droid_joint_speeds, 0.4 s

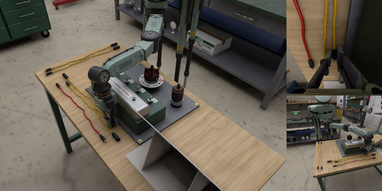R joints -30 92 90 41 -79 -90 -82, 932 165 22, 7 21 -98, -95 33 1, 14. Torso joints 618. Base. Camera 1499 670 864, -64 -38 -67, -52 86 1

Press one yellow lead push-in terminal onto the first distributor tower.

[0.04, 0.13, -0.16, -0.06, -0.08, -0.22, -0.01, 1.00, 0.000, 0.000, 0.000, 0.000]
